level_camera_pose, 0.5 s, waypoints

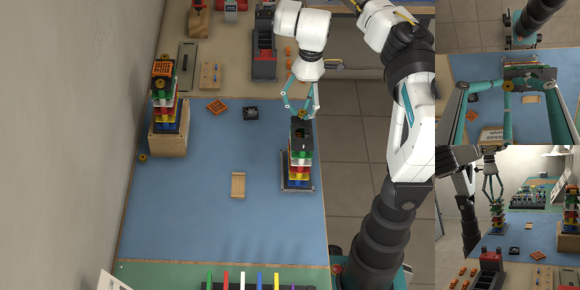R 212 1080 1050, -1 100 -1, -59 -2 -81, 20, tips 0 -16 199, 16 8 199, -13 8 199. Base. Camera 1283, -2 76 65, 100 2 0
R553770512499600499441498419020t500500500i500500500m500500500 B500500500

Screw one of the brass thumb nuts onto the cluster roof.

R553771512499600499432498427005t501508498i488492496m511494496
